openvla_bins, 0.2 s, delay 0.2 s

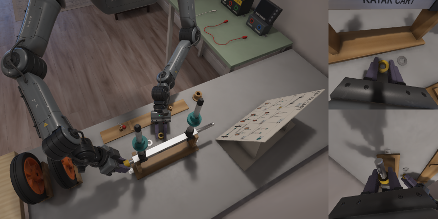R -160 223 762, 47 44 77, -45 -63 63, 28. L -16 129 944, 1 99 17, -100 2 -6, 29. Base. Camera 885, 4 -54 -84

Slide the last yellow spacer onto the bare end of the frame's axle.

130 127 129 128 128 128 0 128 128 128 128 128 128 0 128 128 128
